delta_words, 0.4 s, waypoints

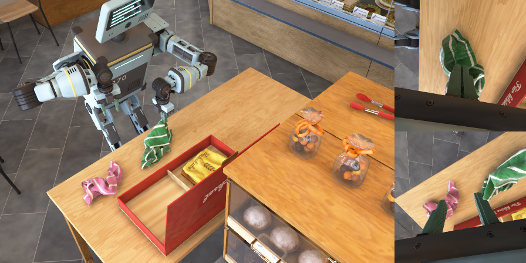R -418 1140 1333, 0 100 0, 89 0 46, 50. L -192 1303 1443, -1 100 0, 68 0 -73, 2. Base. Camera 1433, -1 69 72, 100 2 0

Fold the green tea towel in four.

R right 0 L right 8 up 45 near 5 tipaway 0 close 1 B500500500
